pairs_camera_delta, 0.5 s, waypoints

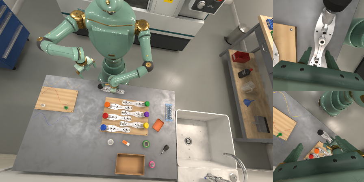R -352 -143 945, -2 35 93, 68 -68 28, 110. L -205 -8 1189, -14 33 93, 15 -92 35, 46. Base. Camera 1151, 14 -34 -93

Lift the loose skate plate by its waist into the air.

R: position x=+0 y=+0 z=+0 | L: position x=+0 y=+2 z=+8 grip=-6
